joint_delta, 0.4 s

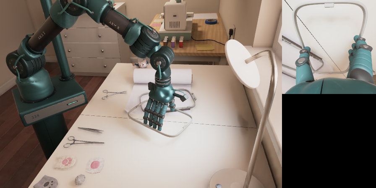R joints -37 48 83 2 49 109, 555 389 65, 1 -2 -100, 28 -96 2, 120, tips 0 -67 147, 35 74 147, 12 74 147, -12 70 148, -35 74 146. Camera 1150 -55 634, -73 43 -53, 54 84 -7

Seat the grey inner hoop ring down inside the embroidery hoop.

R443496515498488334506t500469483i500506497m500505498r500532482l500503499
